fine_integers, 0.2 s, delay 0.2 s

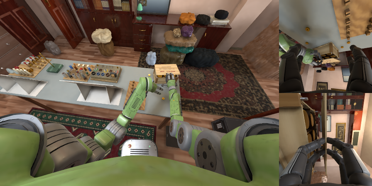R 733 -272 137, 100 5 2, -2 1 100, 0, tips 18 -6 146, 18 8 146, -18 7 147, -18 -6 146. L 541 -102 190, 49 -30 -82, 53 85 0, 126, tips 18 74 147, 18 -74 147, -18 -74 147, -18 74 147. Base. Camera 102 0 817, 52 1 -85, 2 -100 0
73345,-27236,13683,11612,12389,12518,0,1814,-589,14593,1842,768,14599,-1842,700,14667,-1842,-646,14621,54070,-10196,19008,7006,24499,-2181,12610,1842,7391,14662,1842,-7405,14656,-1842,-7404,14657,-1842,7392,14661,0,0,0

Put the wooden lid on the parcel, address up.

73280,-27332,12938,11564,12380,12507,0,1814,1517,13390,1842,-2358,12580,-1842,-2703,12440,-1842,2458,12620,54074,-10197,19020,7007,24502,-2183,12610,1842,7402,14656,1842,-7410,14652,-1842,-7410,14652,-1842,7410,14652,2,10,-1
